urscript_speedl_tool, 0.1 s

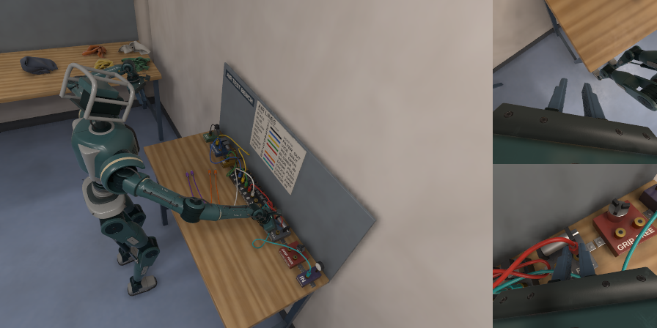R 322 1246 832, 69 71 14, 19 0 -98, 14. L -482 1060 1515, 27 96 -9, -28 -1 -96, 27. Base. Camera 1344, 9 70 71, 99 -13 0

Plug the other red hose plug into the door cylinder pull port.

speedl(in_tool([-0.033, -0.002, 0.022, 0.00, 0.00, 0.00]), a=5) # right
rq_move(255) # right
speedl(in_tool([0.000, 0.000, 0.000, 0.00, 0.00, 0.00]), a=5) # left
rq_move(192) # left
set_base([0.000, 0.000, 0.00])
